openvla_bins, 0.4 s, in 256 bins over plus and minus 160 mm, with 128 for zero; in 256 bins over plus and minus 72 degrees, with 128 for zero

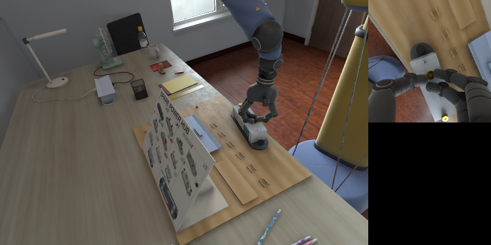R 293 -6 888, 1 77 64, -98 -11 15, 2, tips 0 -15 158, 15 16 161, -15 3 158. Camera 707, -13 -75 -65

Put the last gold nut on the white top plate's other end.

131 133 120 132 139 154 0 128 128 128 128 128 128 128 128 128
